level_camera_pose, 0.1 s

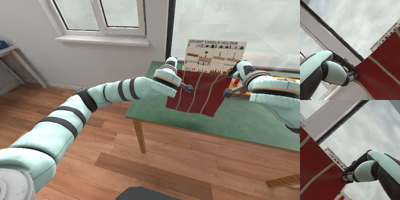R 316 267 383, 13 76 64, 15 -65 74, 0, tips 12 36 105, 18 41 105, 4 43 106. L 85 267 430, 13 76 64, -15 65 -74, 0, tips 17 -39 102, 19 -47 106, 4 -38 101. Base. Head 15 38. Camera 588, -3 72 69, 100 4 0
R579567346513576564515435574000t500500500i500500500m500500500 L521567358513576564485565426000t500500500i500500500m500500500 B500500500 E500500

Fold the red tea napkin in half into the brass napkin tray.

R580565346513576563515435575000t504531485i497482491m500489494 L522565358513577563484564425000t499482491i496520490m500501500 E501500
